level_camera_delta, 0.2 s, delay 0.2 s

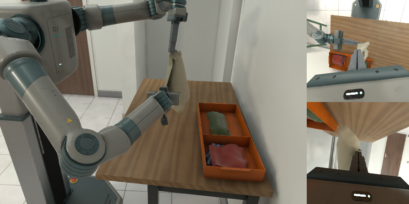R 58 456 991, 14 29 94, -99 2 15, 2. L 78 262 1028, -12 97 -20, -17 17 97, 2. Base. Camera 625, 0 45 89, 100 1 0

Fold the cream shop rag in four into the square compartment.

R510489496482501499498 L512503528502459500498 B500500500
